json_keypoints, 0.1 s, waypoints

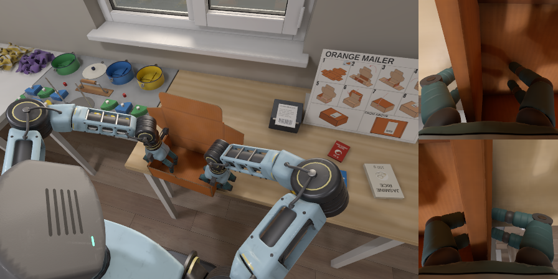R 419 -108 3, 4 7 -100, -8 -99 -8, 3, tips 19 -10 106, 19 10 105, -19 10 105, -19 -9 105. L 437 118 14, 1 -3 -100, -8 -100 3, 69, tips 18 42 130, 19 -43 129, -19 -42 129, -19 44 130. Base. Camera 59 -249 821, 54 23 -81, 30 -95 -7
{"right": {"points": [415.2, -116.5, 123.1, 420.4, -96.3, 4.3, 418.4, -119.4, 2.6], "thumb": [18.6, -9.9, 105.8], "index": [18.6, 9.5, 105.1], "middle": [-18.6, 9.7, 105.4], "ring": [-18.6, -9.4, 105.2]}, "left": {"points": [436.6, 122.1, 133.8, 433.7, 73.9, 15.3, 441.1, 162.4, 12.5], "thumb": [18.5, 41.6, 129.7], "index": [18.6, -43.4, 129.2], "middle": [-18.6, -42.4, 129.1], "ring": [-18.6, 44.3, 129.5]}, "base": [0.0, 0.0, 0.000]}

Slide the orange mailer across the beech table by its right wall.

{"right": {"points": [416.7, -110.5, 114.2, 421.7, -99.6, -5.6, 420.1, -119.5, -5.8], "thumb": [18.6, -3.4, 100.5], "index": [18.6, -2.3, 94.9], "middle": [-18.6, -3.3, 94.9], "ring": [-18.6, 3.8, 93.8]}, "left": {"points": [435.9, 120.0, 124.3, 432.1, 73.7, 4.1, 440.1, 167.2, 4.5], "thumb": [19.5, 46.8, 129.5], "index": [18.6, -43.7, 129.2], "middle": [-18.6, -42.6, 129.1], "ring": [-18.6, 33.3, 129.4]}, "base": [0.2, 0.0, 0.000]}
